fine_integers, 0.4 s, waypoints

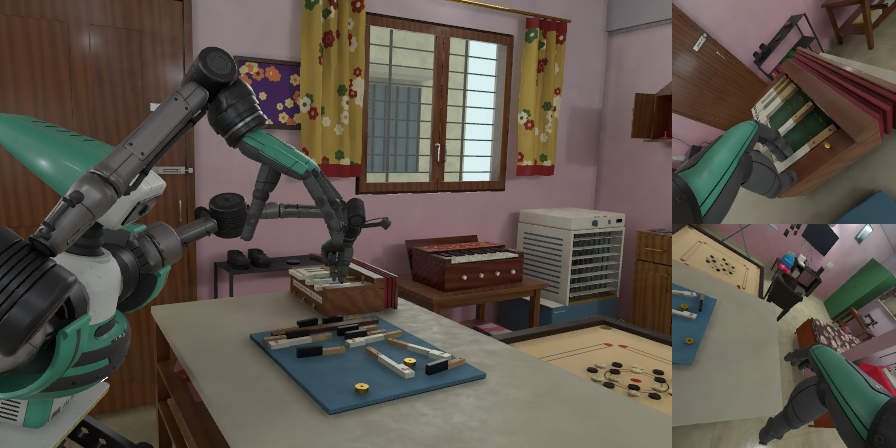R 482 -240 359, 0 0 -100, 100 0 0, 96, tips 15 -12 123, 21 106 124, 4 106 125, -13 107 122, -28 104 102. L 564 554 111, -7 -5 -100, 36 -93 2, 20, tips 15 -29 125, 24 -64 126, 6 -64 126, -10 -42 59, -22 -41 54. Base. Camera 529 -940 466, 1 99 -13, 100 -1 2
48192,-24003,35869,-22207,-22202,21,9600,1496,-1204,12306,2111,10565,12424,395,10633,12532,-1254,10668,12163,-2814,10436,10223,56389,55427,11125,30548,5705,-1260,2010,1475,-2860,12470,2404,-6369,12556,647,-6370,12589,-1027,-4174,5903,-2185,-4071,5393,0,0,0

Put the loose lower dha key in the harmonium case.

48180,-24055,35861,-22201,-22203,18,9600,1492,-1200,12307,2112,10562,12425,393,10631,12533,-1256,10666,12164,-2815,10434,10224,64360,41889,10044,31311,-1262,-669,1997,1484,-2914,12441,2402,-6375,12555,646,-6444,12589,-1023,-4169,6316,-2185,-4072,5693,4,1,-2
